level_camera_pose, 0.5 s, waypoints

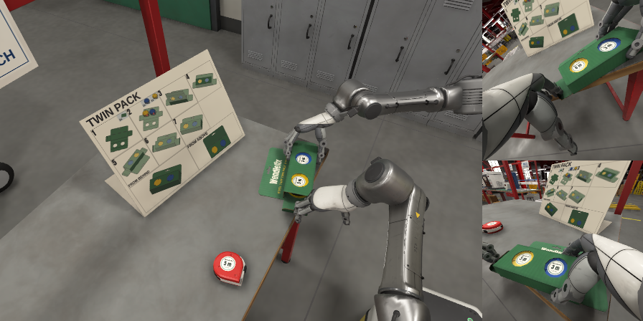R 191 749 662, -13 82 -56, -98 0 22, 72, tips 12 8 134, 24 96 136, 6 95 135, -11 95 131. L 219 758 465, 8 100 3, 97 -7 -23, 104, tips 9 10 133, 24 -112 135, 8 -113 136, -12 -113 131. Base. Camera 1618, 0 75 66, 100 0 0
R548687416487582444402500522072t500500500i500500500m500500500r500500500 L555690366508600503597493477104t500500500i500500500m500500500r500500500 B500500500

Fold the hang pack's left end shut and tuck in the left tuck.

R548687415488582444402500521057t500534495i499480499m500487499r500494500 L555688368507599487597490477104i501499500m501499499
